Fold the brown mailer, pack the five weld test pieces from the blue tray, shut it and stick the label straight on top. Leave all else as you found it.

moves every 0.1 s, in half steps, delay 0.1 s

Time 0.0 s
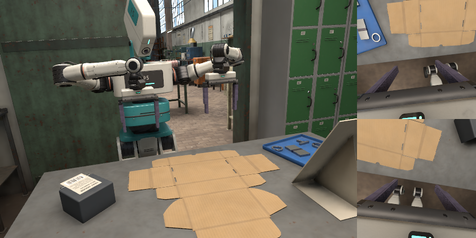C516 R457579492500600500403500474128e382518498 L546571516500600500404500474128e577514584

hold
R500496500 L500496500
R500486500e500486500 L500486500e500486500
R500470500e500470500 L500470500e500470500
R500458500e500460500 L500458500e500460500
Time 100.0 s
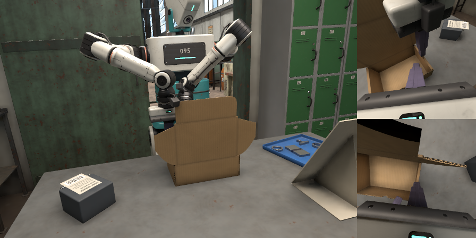C516 R489590453500600500402500478000e424492477 L497586466485568428402499520000e562487503

R500502500 L448514479e484560493
L469510486e482528499
Le494508500
L500500500
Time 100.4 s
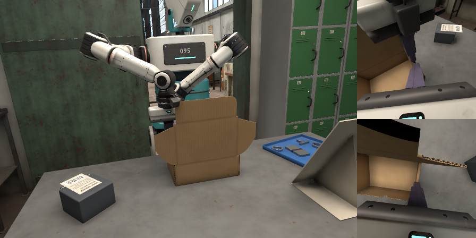C516 R488591453500600500402500478000e424492477 L488588462483565426402499522000e558499501

hold
hold
hold
R500500500501500501526 L500500500
R499508501
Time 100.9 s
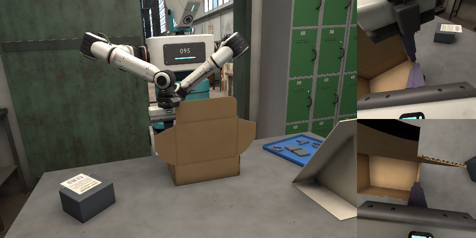C516 R489590453500600500402500478000e424492477 L488588462483565426402499522000e558499501

R499542501
R500576500
R500588500
R490616499e517554492 L499506496500500500500
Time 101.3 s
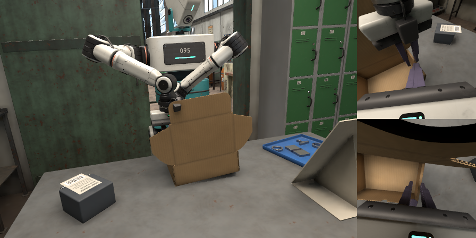C516 R490594453500600499402499478027e426495476 L488587463483564425402499522000e558499501

R500508492503500500500 L500508489
hold
hold
hold
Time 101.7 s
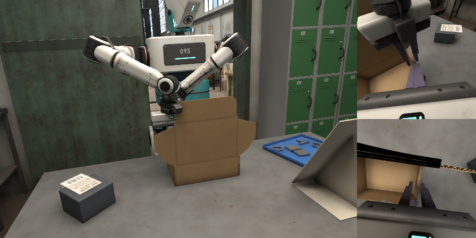C516 R489596452498600501402498478026e427495476 L488588462483565426402499522000e558500501

hold
R494526500499500496500 L500504500
R492554503 L499506499
R493564504 L497506500
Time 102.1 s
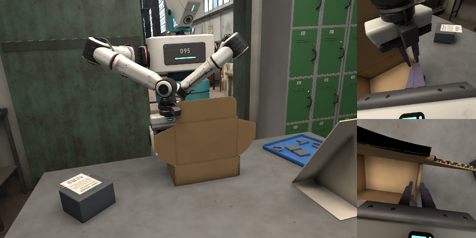C516 R489599452500600500402500478026e426497476 L488588462483565426402499522000e558499501

R499556499 L499506501499502499500
R499534499 L500506500
hold
hold
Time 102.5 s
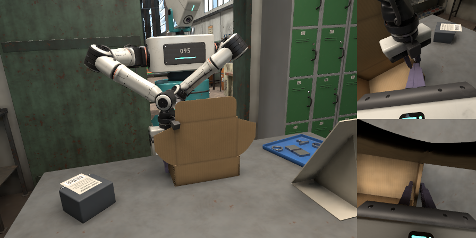C516 R488609452501600500402501478026e427503475 L487589462483564425403500523000e557500501

hold
L500500500
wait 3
R499500499
hold
hold
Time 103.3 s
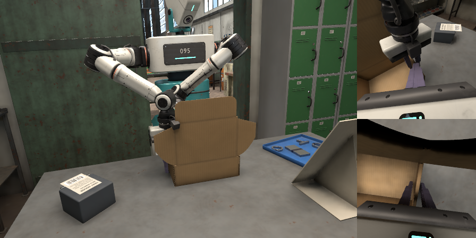C516 R488609452501600500402501478026e427503475 L487589462483564425403500523000e557500501

hold
R500500500499502499481
hold
R500500500500500500500
hold
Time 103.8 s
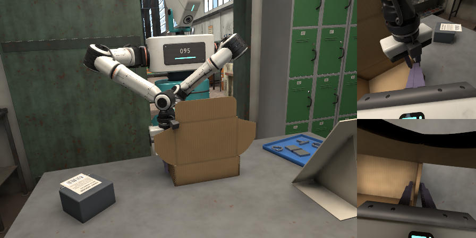C516 R488609452501600499402501479020e427503476 L487589462483564425403500523000e557500501

hold
hold
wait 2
L500504500
L500510500e504516499
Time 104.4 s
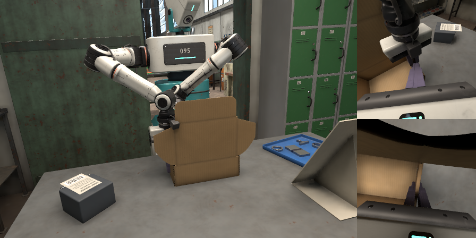C516 R488609452501600499402501479009e427503475 L487589462483564425403500523000e557500501

R500504500 L500516503e507528499
R500510500e500504500 L503522506e508532500
R500516500e504506499 L503526508e506534500
R501520501 L503534511
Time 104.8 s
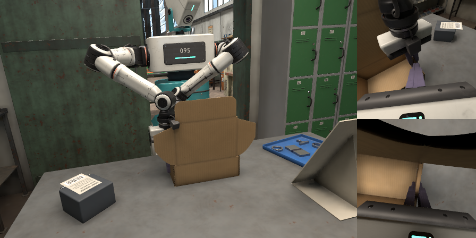C516 R488609452501600499402501479009e427503475 L487592463482564425403500523000e559505501

R500522500 L503538514
L503538514508500497500
hold
hold
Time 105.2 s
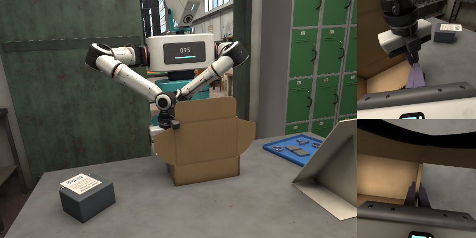C516 R488609452500600499402500479009e428503475 L487592463482560422402500522000e559508501

R500510500501500499513 L500506503513502496540
R500502500 L500474497513502496540
R500500500 L514452503508500497540
R500498500 L534442514504498499540
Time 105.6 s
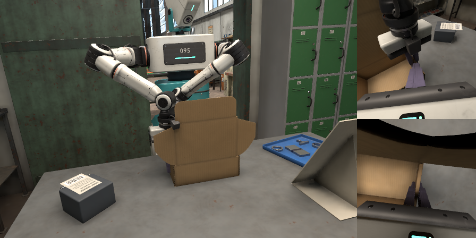C516 R488609452500600499402500479020e427502475 L487591463483564425403500522008e560505501

L555458536511494500535
L571476548520490500500
L585490551525488500500
R500494500 L593496548527488499500
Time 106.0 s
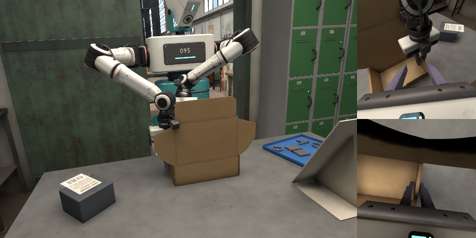C516 R488609452501600499402501479022e427502475 L499581470486570430402498518065e571495502

R500464500 L596500546527488499500
R500436500 L597500544525486500500
R499434501 L597500544525486500500
R499446501 L597502544527486499500
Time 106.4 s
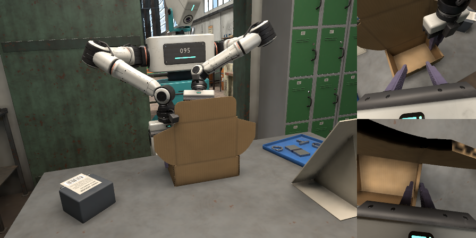C516 R488601452501600499402501479022e425498476 L519580480491582444400495509065e590489508

R500450500 L600502541527488499500e583468561
R499452501500502500500 L602502540527488499500e583472570
R492456503500514497500 L602504534527486499500e578484572
R482462504499530496500 L602508529527486499500e576492577
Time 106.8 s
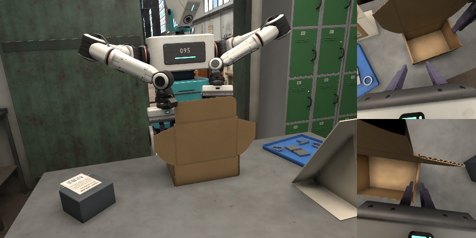C516 R488590452501600499402501480022e422493478 L541580489496592460400495498065e610483521

R473466504497536494500 L602510517525488500500e568512577
R469468506497536494500 L605514509525488500500e561528572
R466472506497538494500 L606518502527486499500e548538560
R462480504497538494500e455484525 L606520496527486499500e535540547
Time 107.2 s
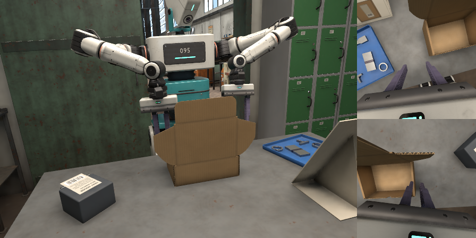C516 R482581453505600496400505504022e413488482 L564582493498598479401496488065e626485538

R459486504497536494500 L605520492527488499500
R458488506497536494500 L605520492524490499500
R456490507497536494500 L605520492514494497500
R456492507497536494500 L603520490504498499500e521528541
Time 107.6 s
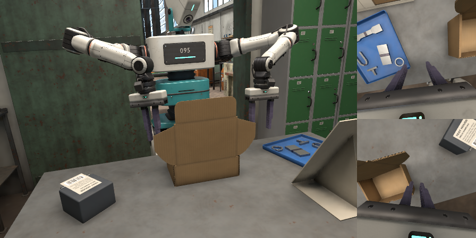C516 R474578455508599491406510532022e403486488 L587587492499600499402499478065e632492547

R458494506497538494500 L605520492e520528542
R458494506499538496500 L605520492
R455494506499536496500e452524537 L605520492
R455494506497536494500 L596520492
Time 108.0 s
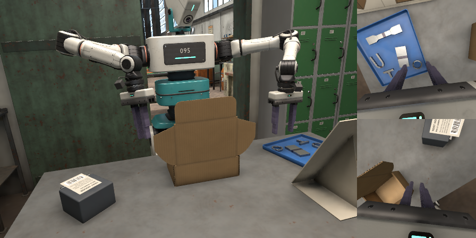C516 R464576456509599487419515557022e393487496 L610591490499600501403499477065e636497555

R456494507497536494500 L559512495
R458492506497536494500 L520502497
R456494507497536494500
R456494507497538494500
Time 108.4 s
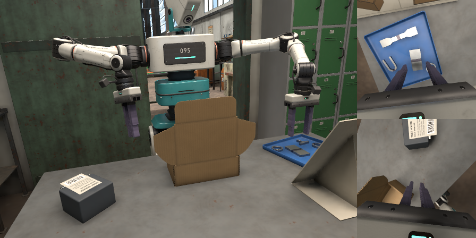C516 R455574457510598482439521576022e383493505 L623594489499600501403499477065e636499557

R458494506497538494500
R456492504497536494500
R456492507497536494500
R458494506497534497500
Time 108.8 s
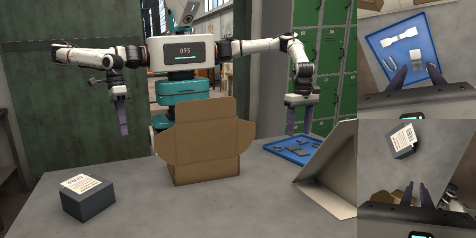C516 R445573459509597477464525590022e376497515 L623594489500600501403500477065e636499557

R475496503499520499500
hold
R500500500500502500500
hold
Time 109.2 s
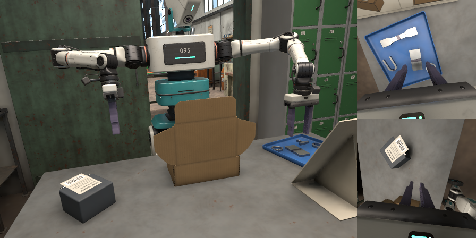C516 R439572460507596474479527594022e373500520 L623594489500600501403500477065e636499557

hold
L501530501
L500558503500502500500
L500568503500504500500
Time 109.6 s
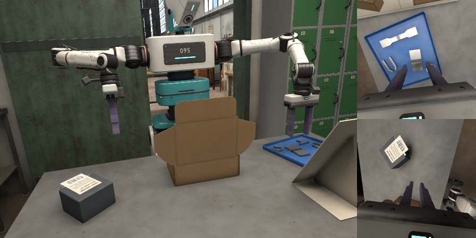C516 R439572460506596474480527594022e373500520 L623596489500600501403500477065e636500556

L500564503
L500554503
L500538500
L500520500
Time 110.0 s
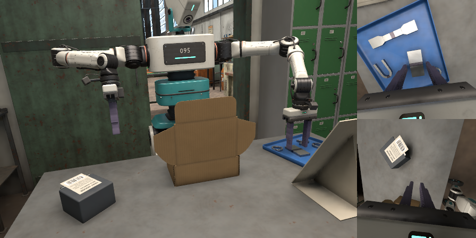C516 R439572460506596474480527594022e373500520 L623610490500600501402500479065e635505553

hold
L500500500
hold
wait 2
L500500500500502500460
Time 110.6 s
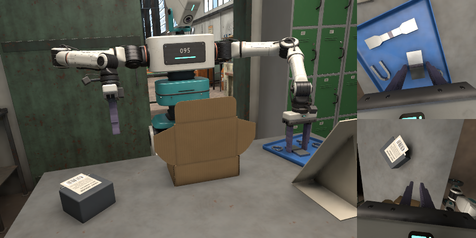C516 R439572460506596474480527594022e373500520 L623612489500600501402500479065e635506552

L500500500500500500460
L500500500500500500460
hold
L500500500500500500460
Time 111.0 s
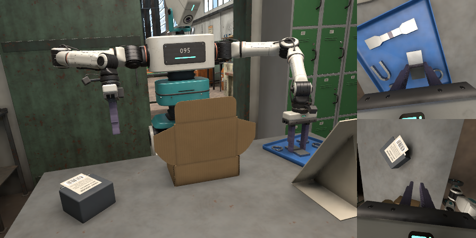C516 R439572460506596474480527594022e373500520 L623612489500600501402500479048e635506552

L500500500500500500490
L500500500500500500490
L500500500500500500490
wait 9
L500484500
L500466500
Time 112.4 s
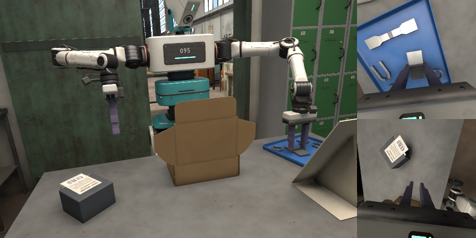C516 R439572460506596474480527594022e373500520 L623612490500600501402500479048e635506552

R500500500 L499442499
L492428500
L456438501500496500500
L415458505500494500500
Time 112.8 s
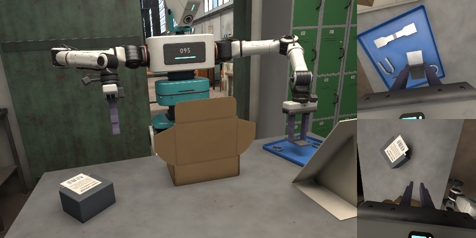C516 R439572460506596474480527594022e373500520 L622600490500600500402500479048e636502556

L397468507500494500500
L394470507500492500500
L394470507501492501500e483480458
L394470507501492501500e480476455
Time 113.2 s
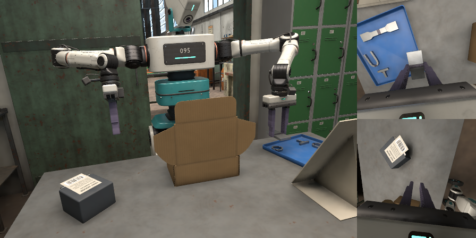C516 R439572460506596474480527594022e373500520 L599593491501600500404501473048e635500553

L395470508501492501500
L395468508500492500500
L395468505499494501500
L394470504500494503500
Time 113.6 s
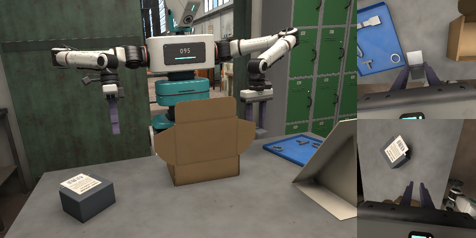C516 R439572460506596474480527594022e373500520 L576587493501600500405501467048e630495541

L395474494501492501500e445480428
L397480478500492500500e435482423
L404488457499492501500e430494426
L413496440499492501500e427504432
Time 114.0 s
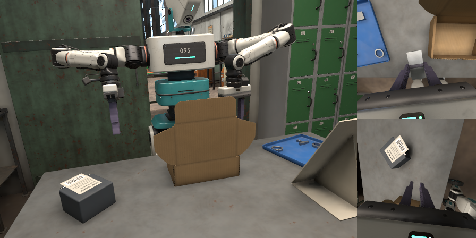C516 R439572460506596474480527594022e374500520 L553582490501600501407501462048e618491526

L422504425500492503500e420510436
L432510415499492501500
L437510411499494501500
L444510418497494500500
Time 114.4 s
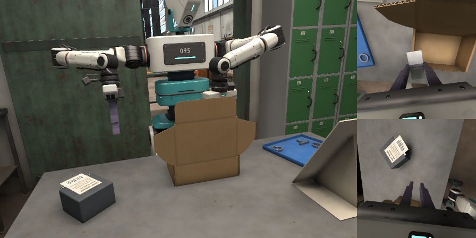C516 R439572460506596474480527594022e374500520 L537584473500600502410501456048e600494511

L466506449
L490500482
hold
hold
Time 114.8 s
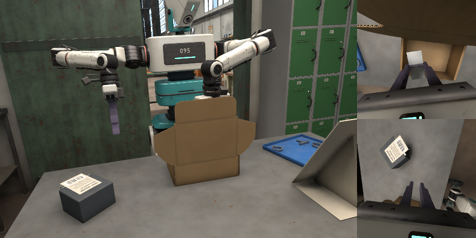C516 R439572460506596474480527594022e373500520 L530585465500600500411501455048e589497506

hold
hold
L500520500
L501544501500498500500
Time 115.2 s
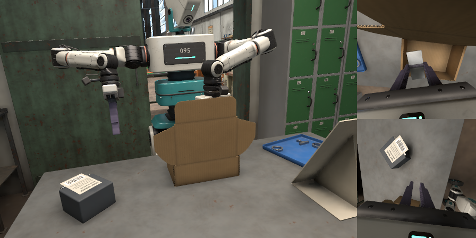C516 R439572460506596474480527594022e373500520 L531585464500600500411500455048e589497506

L501566501
L500578500
L500584500
L500578500
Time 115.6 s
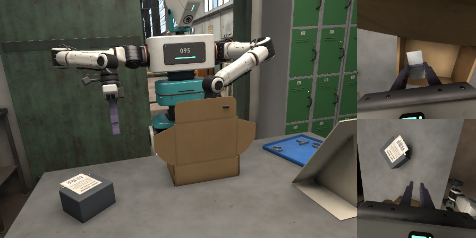C516 R439572460506596474480527594022e373500520 L531601465500600501411501454048e588505505

L500556500
L500532500
L500514500
L500504500
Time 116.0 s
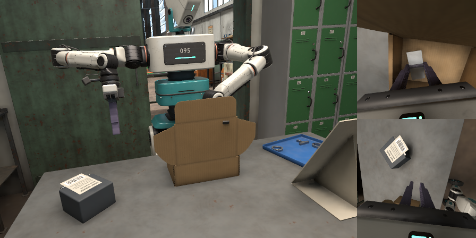C516 R439572460506596474480527594022e373500520 L531613465500600500411501454048e585513505

hold
hold
L500504500500500500512
hold
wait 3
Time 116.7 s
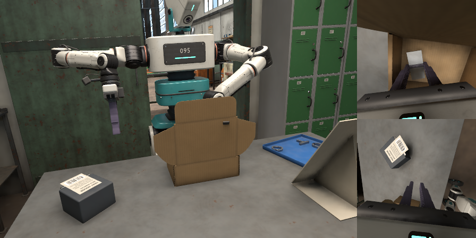C516 R439572460506596474480527594022e373500520 L531613465500600500411500454049e585513505

hold
L500476503
L500432500e511454500
L501402499e516436501
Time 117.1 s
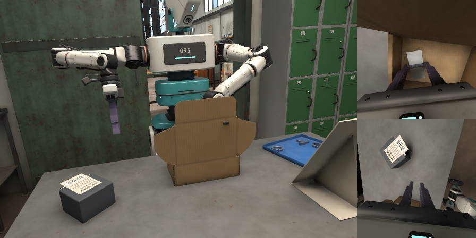C516 R439572460506596474480527594022e373500520 L531611465500600500411500454060e586512505

L500394500
L499406507501492501500
L500426520503478503500
L507448533503468503500
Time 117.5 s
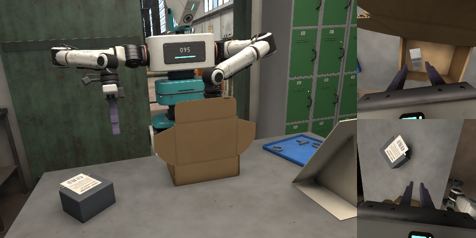C516 R439572460506596474480527594022e374500520 L531590465500600500412500452060e590499506

L522466542503464503500
L534480548501464504500
L539490551501464504500
L541496552503464503500
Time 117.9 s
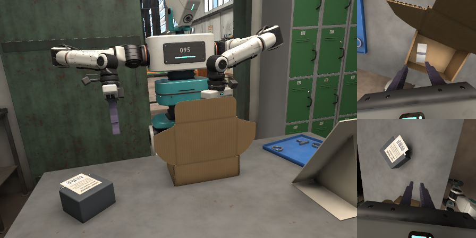C516 R439572460506596474480527594022e373500520 L535581474497600500428498431060e599493511

L541498550503464503500e549486538
L544498547501464504500
L548500545501466504500
L552504541503466503500
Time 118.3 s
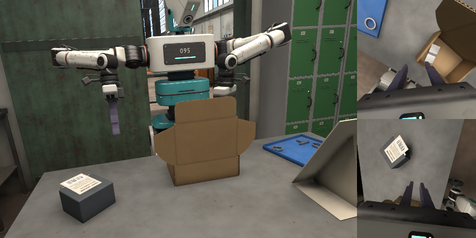C516 R439572460506596474480527594022e373500520 L544580485494600499450496414060e611491520

L555508536503464503500
L556508528501464504500
L561510524501466504500
L562512517503466503500
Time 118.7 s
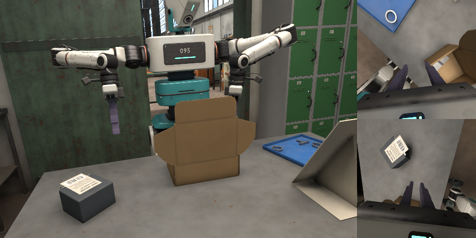C516 R439572460507596474480527594022e373500520 L556582492491600498475496403060e623492532

L562514512501464501500e534508554
L564516507501464501500e530506552
L564516504501464504500
L565516503501464504500
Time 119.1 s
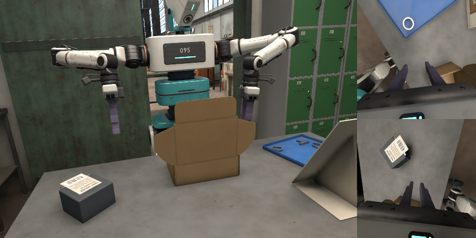C516 R439572460507596474480527594022e373500520 L570585495489599496502496400060e631494545

L565516503501466501500
L564516502501466501500
L564516502500464503500
L564516502500464503500
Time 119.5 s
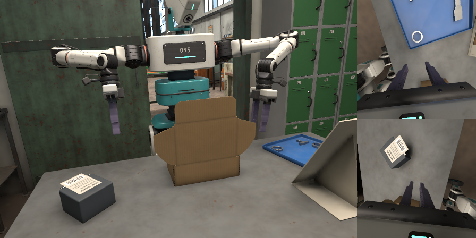C516 R439572460506596474480527594022e373500520 L584588496488599494529498404060e636498556

L564516502501464504500
L564516502501464504500
L564516502500466503500
L548512503501474501500
